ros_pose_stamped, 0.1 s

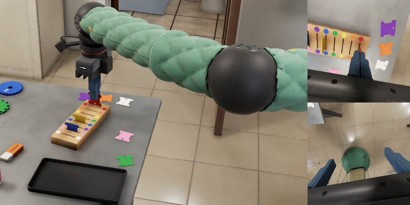R 610 -200 300, 0 0 -100, 0 -100 0, 110. L 881 69 60, 0 0 -100, -33 -95 0, 0. Camera 698 1195 772, 2 -84 -54, -100 -6 5
right_pose: {position: {x: 0.6101, y: -0.1997, z: 0.3004}, orientation: {x: 1.000, y: 0.000, z: -0.001, w: 0.000}}
right_gripper: {position: 0.1100}
left_pose: {position: {x: 0.8809, y: 0.0690, z: 0.0600}, orientation: {x: 0.986, y: -0.165, z: -0.002, w: 0.001}}
left_gripper: {position: 0.0003}

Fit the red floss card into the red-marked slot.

right_pose: {position: {x: 0.6101, y: -0.1997, z: 0.3004}, orientation: {x: 1.000, y: 0.000, z: -0.001, w: 0.001}}
left_pose: {position: {x: 0.8810, y: 0.0693, z: 0.0555}, orientation: {x: 0.987, y: -0.161, z: 0.002, w: 0.000}}
left_gripper: {position: 0.0000}
